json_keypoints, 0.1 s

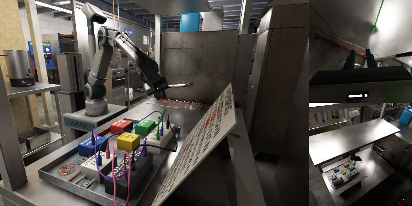R 546 -35 146, -2 72 -70, -84 -39 -38, 28. Base. Camera 865 -839 356, -39 88 -28, 91 41 1
{"arm": {"points": [548.1, -121.2, 229.3, 566.2, -25.9, 154.7, 526.2, -44.5, 136.5]}, "base": [0.0, 0.0, 0.000]}

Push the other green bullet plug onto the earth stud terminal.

{"arm": {"points": [553.8, -110.6, 198.2, 565.2, -13.1, 125.2, 521.9, -28.8, 112.9]}}
